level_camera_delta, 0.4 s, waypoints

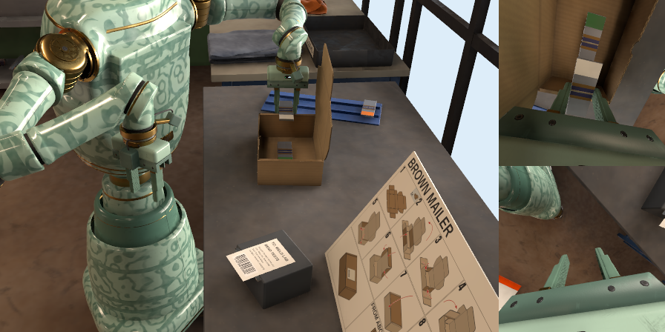R -209 633 865, 0 100 -1, 86 0 -51, 50. L 105 681 1323, -1 100 0, -100 -1 3, 40. Base. Camera 794, 0 55 83, 100 0 0

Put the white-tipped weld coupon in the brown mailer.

R500500500500500500500 L497556424499500500490 B500500500
